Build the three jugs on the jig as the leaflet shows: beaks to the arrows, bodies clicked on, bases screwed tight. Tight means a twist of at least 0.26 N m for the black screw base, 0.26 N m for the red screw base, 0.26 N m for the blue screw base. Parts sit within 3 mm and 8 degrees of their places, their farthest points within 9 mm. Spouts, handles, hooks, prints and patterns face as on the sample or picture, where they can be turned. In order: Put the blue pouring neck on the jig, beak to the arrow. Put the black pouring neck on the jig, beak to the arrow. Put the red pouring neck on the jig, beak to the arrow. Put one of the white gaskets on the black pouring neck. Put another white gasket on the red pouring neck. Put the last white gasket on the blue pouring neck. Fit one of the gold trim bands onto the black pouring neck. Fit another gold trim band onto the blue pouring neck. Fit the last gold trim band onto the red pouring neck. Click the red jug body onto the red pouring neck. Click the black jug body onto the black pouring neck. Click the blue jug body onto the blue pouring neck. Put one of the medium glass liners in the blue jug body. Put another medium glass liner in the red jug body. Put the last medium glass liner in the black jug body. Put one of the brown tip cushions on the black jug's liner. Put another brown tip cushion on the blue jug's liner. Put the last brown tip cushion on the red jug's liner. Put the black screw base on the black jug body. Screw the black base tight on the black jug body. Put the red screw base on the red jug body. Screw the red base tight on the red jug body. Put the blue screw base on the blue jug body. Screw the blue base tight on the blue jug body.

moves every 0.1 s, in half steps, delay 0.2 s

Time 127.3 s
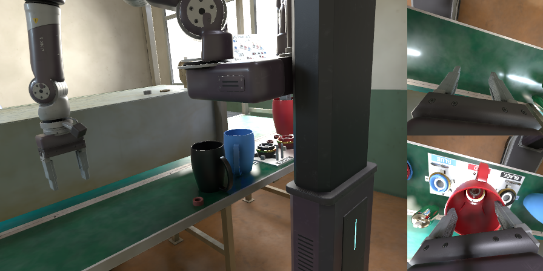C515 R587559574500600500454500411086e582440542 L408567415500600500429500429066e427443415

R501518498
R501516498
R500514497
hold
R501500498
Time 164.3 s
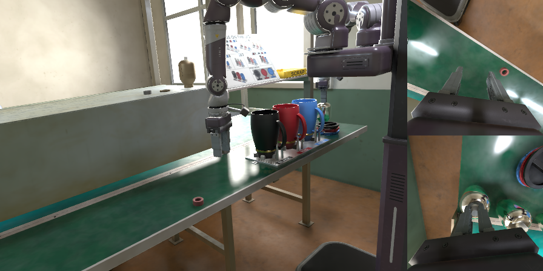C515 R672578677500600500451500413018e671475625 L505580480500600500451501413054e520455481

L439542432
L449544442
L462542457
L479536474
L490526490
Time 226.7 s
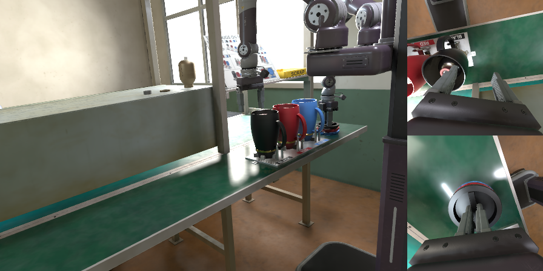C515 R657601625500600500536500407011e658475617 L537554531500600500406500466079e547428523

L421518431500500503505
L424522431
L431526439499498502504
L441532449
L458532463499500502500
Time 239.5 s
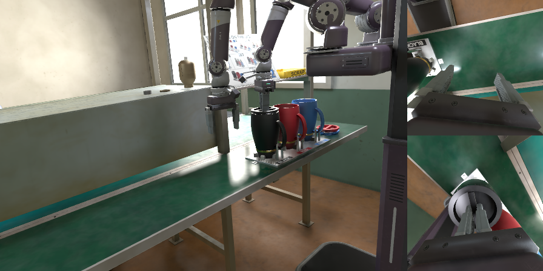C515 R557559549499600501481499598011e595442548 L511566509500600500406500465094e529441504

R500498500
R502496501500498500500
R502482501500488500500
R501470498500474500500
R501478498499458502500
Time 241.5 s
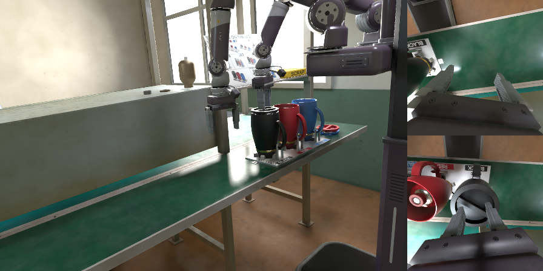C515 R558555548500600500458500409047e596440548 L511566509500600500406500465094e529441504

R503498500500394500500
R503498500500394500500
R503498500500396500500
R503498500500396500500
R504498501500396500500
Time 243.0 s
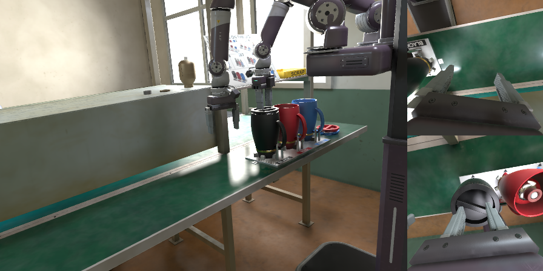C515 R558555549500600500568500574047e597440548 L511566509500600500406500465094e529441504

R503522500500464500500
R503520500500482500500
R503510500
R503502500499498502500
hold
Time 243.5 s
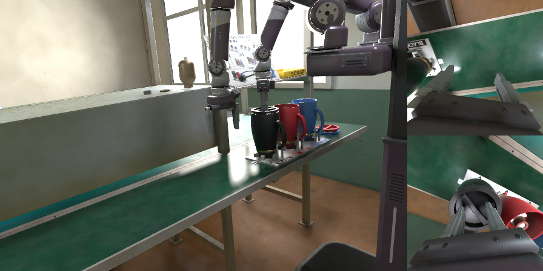C515 R557559548500600501523499597047e595443548 L511566509500600500406500465094e529441504

hold
R503498500500502500460
R503498500500500500460
R503498500500500500471
hold
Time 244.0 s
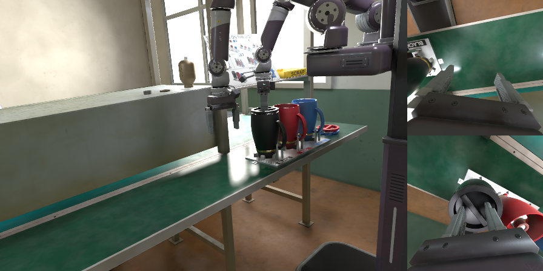C515 R558559548500600500522500597015e595443548 L511566509500600500406500465094e529441504

hold
hold
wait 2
R504498501500526500500
R504498501500554500500
R503498500500578500500
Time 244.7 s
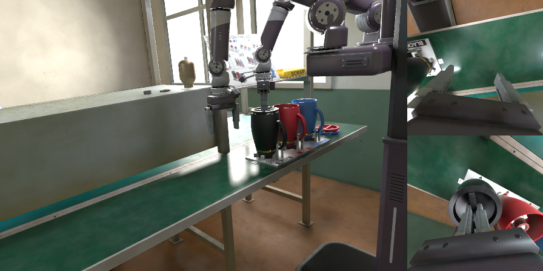C515 R557559548500600500523500597011e595443548 L511566509500600500406500465094e529441504

R501498498500596500500
R501498498502604501500
R502498497502604501500
R501498498502604501500
R503498500502606501500
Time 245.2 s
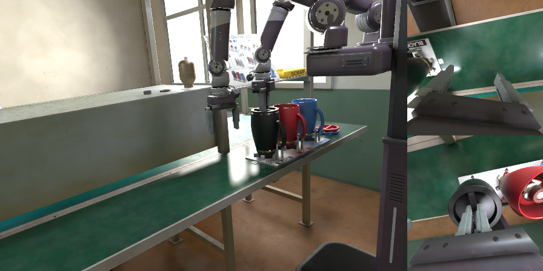C515 R557559549500600500583500556011e595443548 L511566509500600500406500465094e529441504

R502498501502606501500
R502498501502604501500
R502498501502604501500
R503498500502604501500
R503498500503604500500
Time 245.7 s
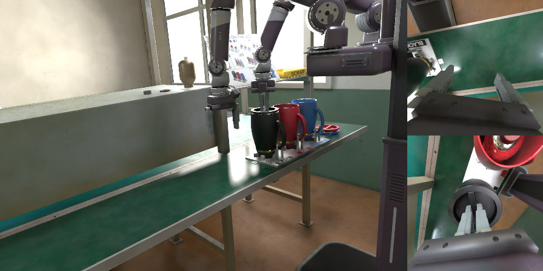C515 R557559548500600500593500462011e595443548 L511566509500600500406500465094e529441504

R502498501501604498500
R502500501500606500500
R504500501502606501500
R503500500502606501500
R503498500501604498500
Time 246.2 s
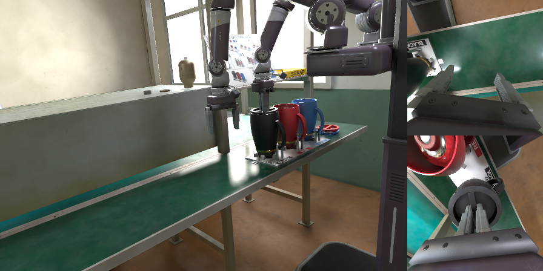C515 R557559549500600500521500402011e595444548 L511566509500600500406500465094e529441504

R503498500501604498500
R504498501500604500500
R504498501500606500500
R504498501500606500500
R504498498500604500500
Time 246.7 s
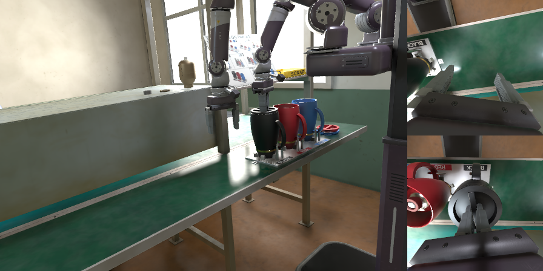C515 R557559549500600501430500428011e596444548 L511566509500600500406500465094e528441504

R504498498500604500500
R503498500500604500500
R503498500498606499500
R503498500500606500500
R504498498499606502500
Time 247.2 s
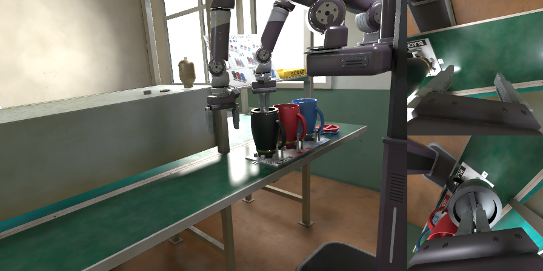C515 R557560549500600501404500528011e596444548 L511566509500600500406500465094e529441504

R504498498499606502500
R503498500500600500500
R501498498500576500500
R503498500499548502524
R504498498499522502500
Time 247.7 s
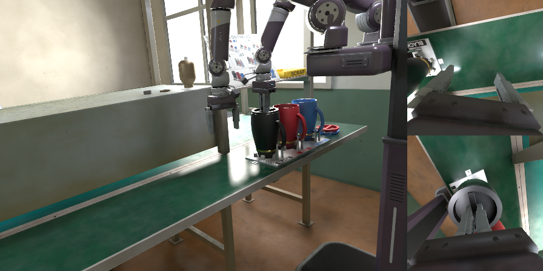C515 R558560549500600501459499591011e596444548 L511566509500600500406500465094e529441504

hold
R503498500
R502496501500498500500
R503482500500488500500
R501470498500474500500
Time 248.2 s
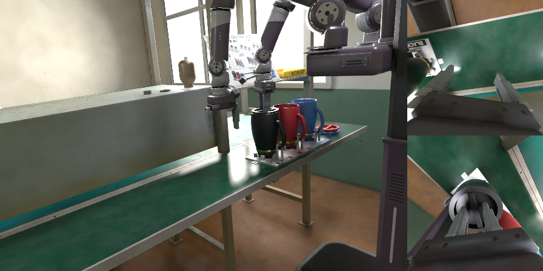C515 R558560549500600500481500598035e596444548 L511566509500600500406500465094e528441504

R503478500500458500500
R503490500500442500500
R503498500500422500500
R503498500498404499500
R503498500498396499500
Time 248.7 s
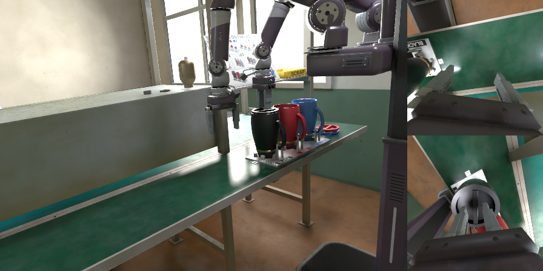C515 R557555548500600501452499588035e597441548 L511566508500600500406500465094e529441504

R502498501500394500500
R503498500500396500500
R503498500498396499500
R503498500498394499500
R503500500500394500500
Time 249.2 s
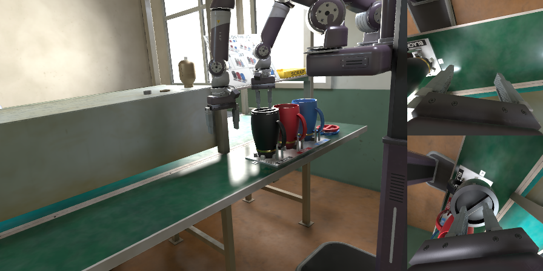C515 R557555548500600501401500513035e597441548 L511566509500600500406500465094e528441504

R503500500500394500500
R504498501498394499500
R504498501498396499500
R503498500500396500500
R503498500500402500500
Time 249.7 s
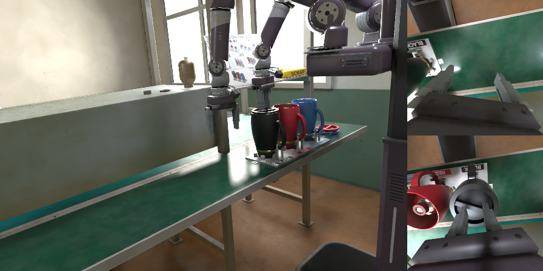C515 R557555549500600500442500419035e597441548 L511566509500600500406500465094e528441504

R503500500498412499500
R503512500498436499500
R503522500500464500500
R503518500499482502500
R503508500499492502500
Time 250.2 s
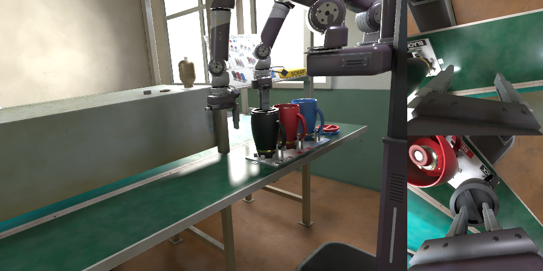C515 R557557548501600500511500401035e597442548 L511566509500600500406500465094e528441504

hold
hold
R503498500502500501465
hold
hold
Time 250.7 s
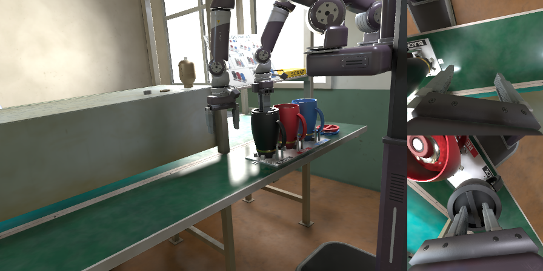C515 R557560548500600500519500402035e596444548 L511566509500600500406500465094e529441504

hold
hold
hold
R503498500500526500508
R503498502500554500500
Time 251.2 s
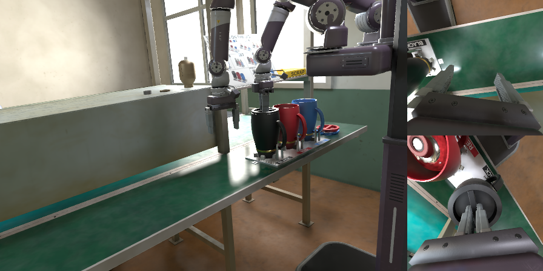C515 R557560549500600500519500402011e596444548 L511566509500600500406500465094e528441504

R503498502500578500500
R503498502502594501500
R503498502503602500500
R503498502503602500500
R503498502502600501500
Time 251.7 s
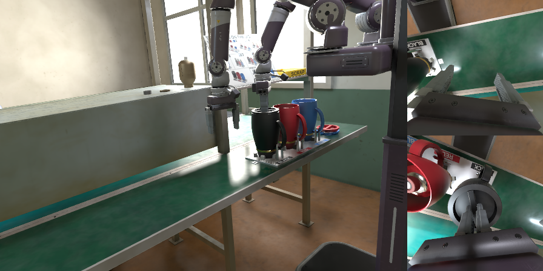C515 R558560549500600500457500410012e596444548 L511566509500600500406500465094e529441504

R505498504502602501500
R506498502502604501500
R506498502502604501500
R506498502503602500500
R504498501503598500500
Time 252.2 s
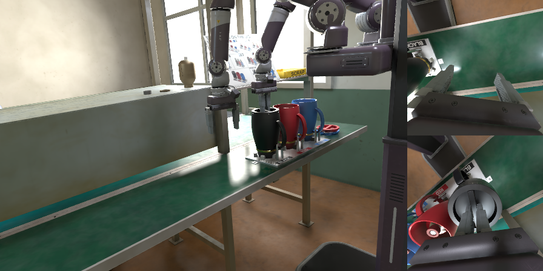C515 R558560549500600500400500493012e596444549 L511566508500600500406500465094e529441504

R506498499503584500500
R507498500503566500500
R506498502503550500500
R504498501503540500500
R504498501503534500500
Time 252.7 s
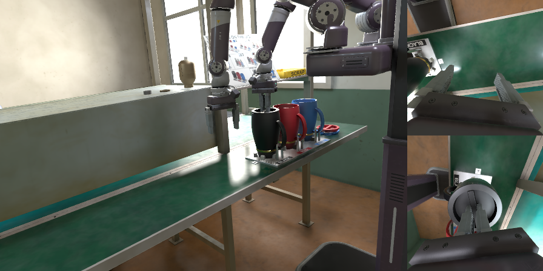C515 R558560549499600499417500556012e597444549 L511566509500600500406500465094e529441504

R504498501501532498500
R504498501501536498508
R503498500503536500500
R504500498502536501508
R503500500500532500508
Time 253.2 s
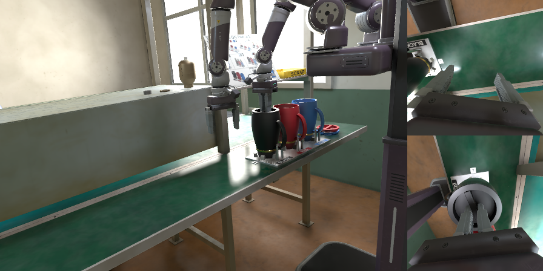C515 R559560549500600500435500576017e597444548 L511566509500600500406500465094e528441504

R503500500498524499508
hold
R503500500500510500508
R503500500500510500500
hold
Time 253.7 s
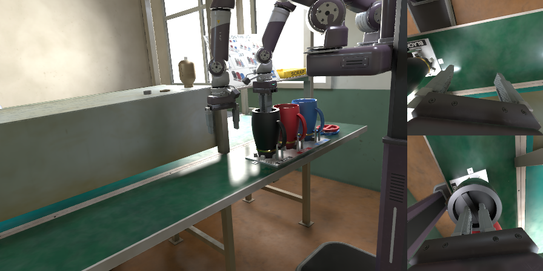C515 R559560549500600500444500583021e597444548 L511566509500600500406500465094e528441504

R503500500500504500510
R503500500500480500504
R503498500500456500500
R503496500500456500500
R503498500500468500500
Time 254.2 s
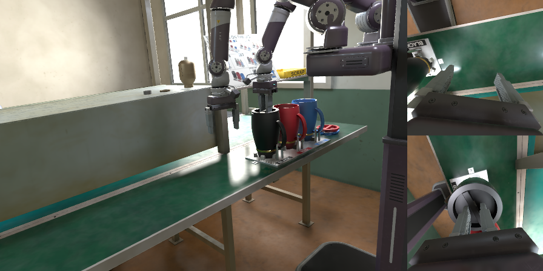C515 R559560549500600500436500577025e597444548 L511566509500600500406500465094e528441504

R503498500500484500500
hold
hold
R503498500500500500475
hold
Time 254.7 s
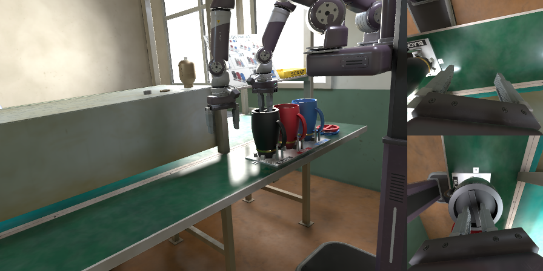C515 R559560549500600500422500563025e597444548 L511566509500600500406500465094e528441504

hold
hold
hold
R504494501500496500500
R503490500500490500500
R501488498500492500500
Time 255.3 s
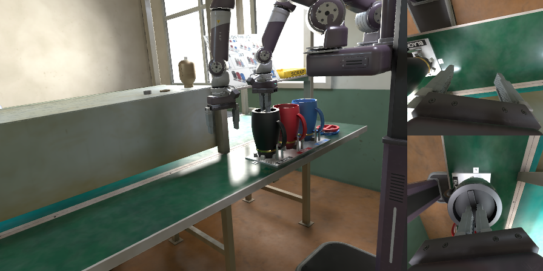C515 R559560549500600500422500562011e597444548 L511566509500600500406500465094e529441504

R497488498501494498500
hold
hold
hold
hold
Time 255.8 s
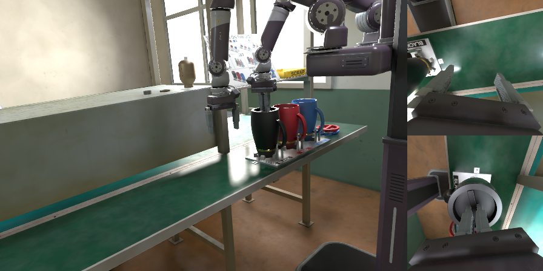C515 R558559549501600501418500558011e597444548 L511566509500600500406500465094e529441504

R502496497
R502498497
R503498500
R503498500
R503498500
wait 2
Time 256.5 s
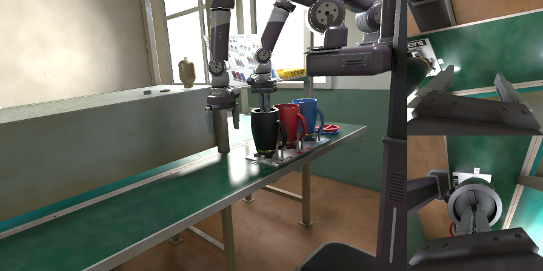C515 R558560549501600501419500558011e596445548 L511566509500600500406500465094e529441504

R503498500500500500523
hold
hold
hold
R504488501
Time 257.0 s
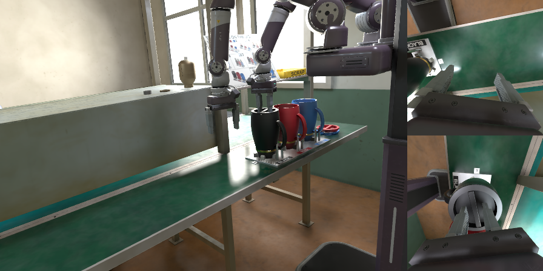C515 R558560549501600501419500558034e596445548 L511566509500600500406500465094e529441504

R503472500
R512462507500502500500
R528464519500504500500
R551474536500508500500
R572488551500512500500
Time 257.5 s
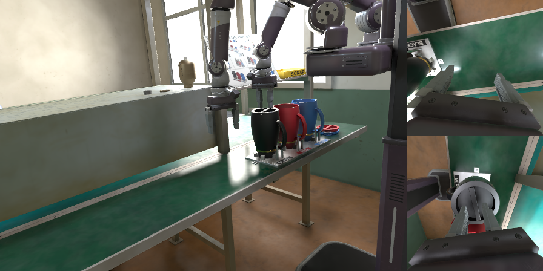C515 R560553551501600501419500559034e599439549 L511566508500600500406500465094e528441504

R583498562500514500500
R588500566500514500500
R588500566500514500500
R589502564500516500500
R589502564501516498500
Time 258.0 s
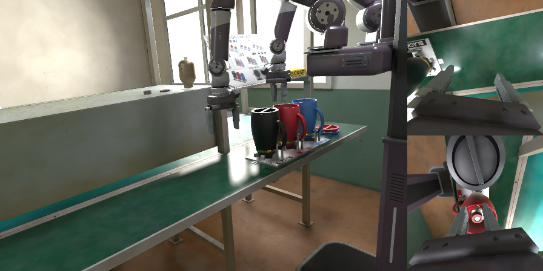C515 R579552565500600500426500568034e606432558 L511566509500600500406500465094e528441504

R588502566501514498500
R588502566501514498500e531492563 Le501500498
R587502565501516498500
R587502565500516500500
R588502566500514500500
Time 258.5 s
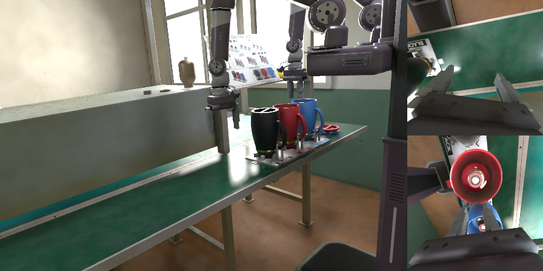C515 R604553584500600500438500578034e617428577 L511566509500600500406500465094e529441504

R587502567500514500500
R587502567500516500500
R584506568500516500500
R581516568500514500500
R577532565500512500500
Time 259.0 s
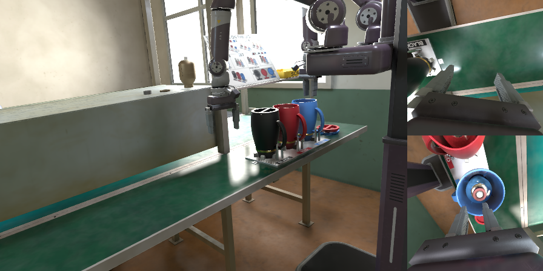C515 R628555601500600500449500586034e633429595 L511566509500600500406500465094e529441504

R570550560500512500500
R563564557503512500500
R559572554503510500500
R556574549501510498500
R554578545501510498500
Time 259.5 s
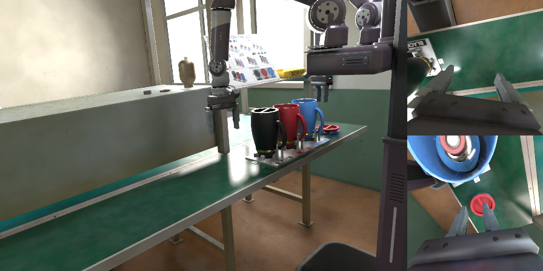C515 R645568615499600500458500591034e646439608 L511566509500600500406500465094e529441504

R544580538503508500500
R528576526
R515564516502502501500
R507546508
R502528504
